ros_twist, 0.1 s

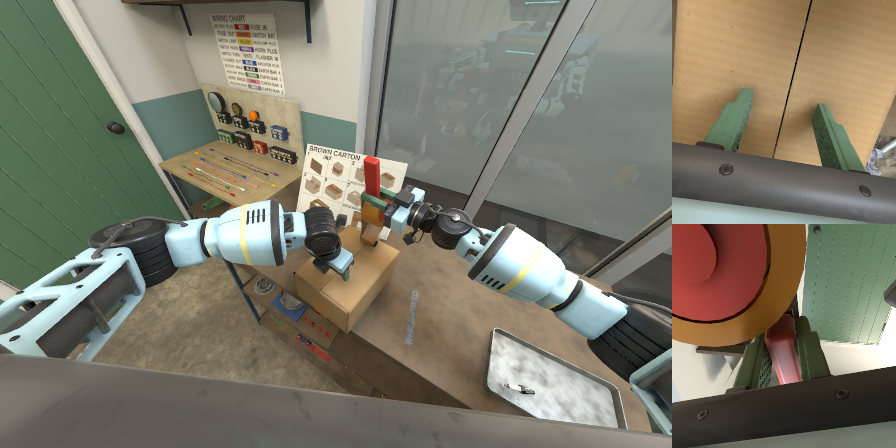R 594 -31 320, 56 83 1, -81 54 -24, 22. L 474 45 139, 22 -15 -97, -55 -83 0, 55. Base. Head 6 43. Camera 105 8 660, 73 7 -68, 10 -99 0

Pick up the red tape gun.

right_twist: {linear: {x: 0.000, y: 0.000, z: 0.000}, angular: {x: 0.00, y: 0.00, z: 0.00}}
right_gripper: {position: 0.000}
left_twist: {linear: {x: 0.000, y: 0.000, z: 0.000}, angular: {x: 0.00, y: 0.00, z: 0.00}}
left_gripper: {position: 0.056}
cmd_vel: {linear: {x: 0.000, y: 0.000}, angular: {z: 0.00}}
head: {pan: 0.00, tilt: 0.00}
